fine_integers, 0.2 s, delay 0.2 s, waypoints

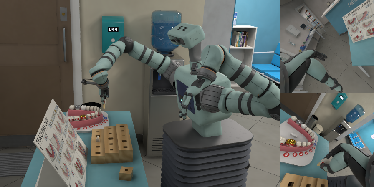R 494 -185 184, 0 2 -100, -54 -84 -1, 5, tips 13 27 104, 14 51 105, 6 38 53. L 318 449 360, 0 -1 -100, -86 -50 0, 81, tips 13 10 103, 18 -89 104, 3 -90 105. Base. Camera 770 1309 736, -29 -90 -32, -96 29 3
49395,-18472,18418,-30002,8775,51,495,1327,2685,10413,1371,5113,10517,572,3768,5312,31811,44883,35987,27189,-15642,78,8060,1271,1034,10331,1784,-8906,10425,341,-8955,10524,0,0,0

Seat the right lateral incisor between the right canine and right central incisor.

49921,-26467,17622,-31241,-2777,14,0,1441,3805,10066,1478,4017,10089,571,3776,5314,31811,44818,36025,27133,-15760,50,8060,1271,1033,10331,1784,-8906,10425,341,-8955,10524,-55,-18,1
